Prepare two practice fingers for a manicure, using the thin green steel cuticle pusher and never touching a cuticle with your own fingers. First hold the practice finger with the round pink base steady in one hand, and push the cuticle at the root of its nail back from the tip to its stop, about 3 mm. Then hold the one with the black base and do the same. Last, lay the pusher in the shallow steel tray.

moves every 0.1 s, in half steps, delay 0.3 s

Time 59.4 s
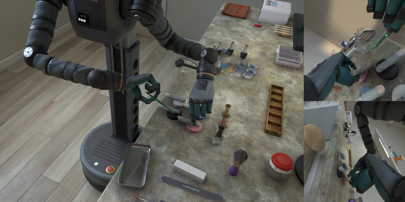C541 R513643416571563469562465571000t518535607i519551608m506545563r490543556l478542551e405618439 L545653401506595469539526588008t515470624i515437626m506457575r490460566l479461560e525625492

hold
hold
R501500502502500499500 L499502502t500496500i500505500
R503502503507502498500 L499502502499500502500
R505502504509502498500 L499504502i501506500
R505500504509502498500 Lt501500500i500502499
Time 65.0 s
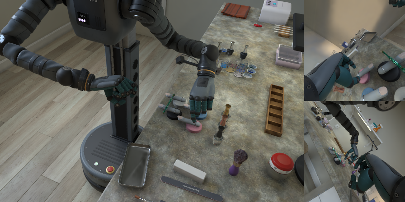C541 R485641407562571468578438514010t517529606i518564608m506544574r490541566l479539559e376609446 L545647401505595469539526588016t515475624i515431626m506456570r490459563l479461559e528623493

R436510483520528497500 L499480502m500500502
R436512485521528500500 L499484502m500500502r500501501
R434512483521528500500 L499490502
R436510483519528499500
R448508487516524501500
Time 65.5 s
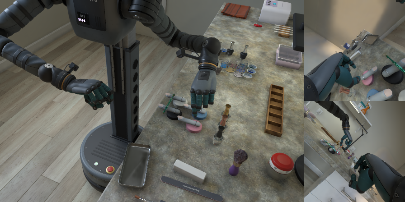C541 R466644403554577467576438480008t517530606i518564608m506544574r490540566l479539559e365604455 L545641401505595469539526588016t515475624i515431626m506457573r490459565l479461560e530622493

R461506491513516500500 L499500502
R478504496506508500500
hold
hold
hold
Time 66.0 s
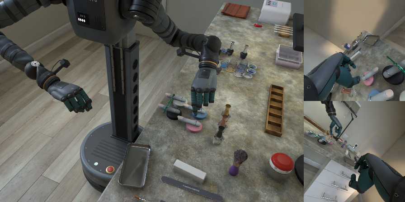C541 R451646399548582468568443455008t517531606i518564608m506544574r490540566l479539559e360599459 L545640401505595469539526588016t515475624i515431626m506457574r490460566l479461560e531621493

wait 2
Lt500503501i500496501
Lt500514502i500484501
Lt500527501i500472500
Lt500531498i500470497
Lt500525497i500478497
hold
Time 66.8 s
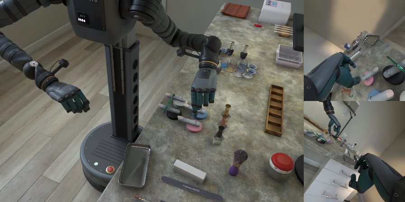C541 R451646399548582468568443454008t517531606i518564608m506544574r490540566l479539559e360599459 L545640401505595469539526588036t515487626i515416627m506457574r490460566l479461560e531621493

hold
hold
L496498507501510498500t500494502i500502501
L492498512503520497500t500488501i500507501
L489500516505526497500t500485500i500512501
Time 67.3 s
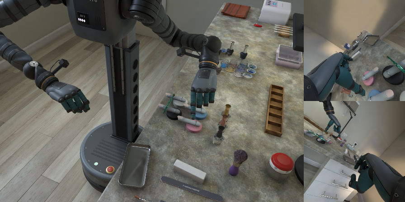C541 R451646399548582468568443454008t517531606i518564608m506544574r490540566l479539559e360599459 L545640401505595469539526588071t515512623i515396624m506457574r490460566l479461560e531621493

L486500519506530495500t500489499i500513499
L486498519506532495500t500492494i500512492
L486498519506532495500t500490488i500512485
L486500519506532495500t501489484i501511484e515502484
L484500518505532497500t501490487i501510489e511512476
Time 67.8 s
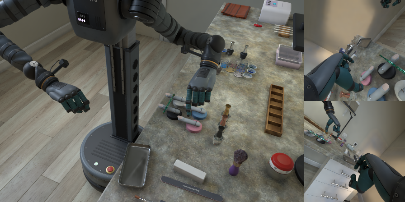C541 R451646399548582468568443454008t517531606i518564608m506544574r490540566l479539559e360599459 L542640404502596472558522578048t515497624i515410625m506457574r490460566l479461560e536618492

L485498516505532497500t502489493i502510496e516502480
L487500517507532496500t501490497i501510499
L486500519507530496500t501489499i501511500
L486500519506530495500t501492500i501505500
L484498518506532495500i500504500
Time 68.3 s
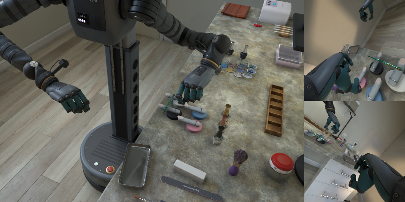C541 R451646398548582468568443454008t517531606i518564608m506544574r490540566l479539559e360599459 L539640409497597478580515557023t517480607i517428608m506457574r490460566l479461560e541617488

L484498518506532495500t500501500
L484500518506532495500t499502499i501507498m500500499r500500499l500500499
L484500518506532495500t499502500i500501500m500500501r499500500l500499500
L484500518507530498500t500498500i500501500l500499500
L484500518507530498500t501491497i501506497m500500499r500500499l500500499
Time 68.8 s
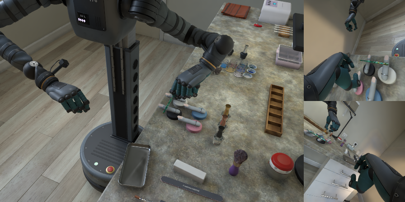C541 R451646398548582468568443454008t517531606i518564608m506544574r490540566l479539559e360599459 L535640414496599484595508531010t518472607i518436608m506457574r490460566l479461560e546613485

L486502519506532495500t501498500i500499501m500499500r500500501l500501500
L486504519506532495500t500499500
L484504518506532495500i499495502m500500501r500500501l500500501
L482504518506532495500
L484506518506530495500
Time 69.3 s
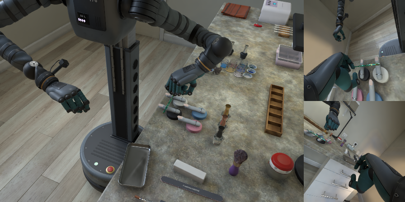C541 R451646399548582468568443454008t517531606i518564608m506544574r490540566l479539559e360599459 L531641419496600491600504501005t518468605i518440607m506456574r490460565l479461559e551610481

L484508518505530497500
L485508516505532497500
L487512515506530495500
L491526510503516497500
L496534505
